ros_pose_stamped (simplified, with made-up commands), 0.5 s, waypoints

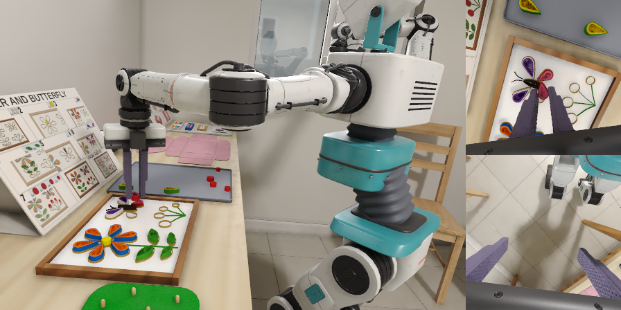R 312 -203 274, 0 0 -100, 0 100 0, 128. L 317 580 61, 0 0 -100, -25 -97 0, 19. Base. Camera -318 856 370, 71 -65 -28, -65 -75 9
right_pose: {position: {x: 0.3119, y: -0.2027, z: 0.2740}, orientation: {x: 0.000, y: 1.000, z: 0.001, w: 0.001}}
right_gripper: {position: 0.1280}
left_pose: {position: {x: 0.3172, y: 0.5802, z: 0.0605}, orientation: {x: 0.992, y: -0.126, z: 0.002, w: 0.001}}
left_gripper: {position: 0.0192}
base: {forward: 0.0000, left: 0.0000, turn_left: 0.000}

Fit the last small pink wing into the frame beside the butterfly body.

right_pose: {position: {x: 0.3129, y: -0.2031, z: 0.2733}, orientation: {x: 0.000, y: 1.000, z: 0.000, w: 0.001}}
left_pose: {position: {x: 0.2991, y: 0.5960, z: 0.0465}, orientation: {x: 0.999, y: 0.033, z: 0.000, w: -0.001}}
left_gripper: {position: 0.0142}
base: {forward: 0.0002, left: 0.0000, turn_left: 0.000}
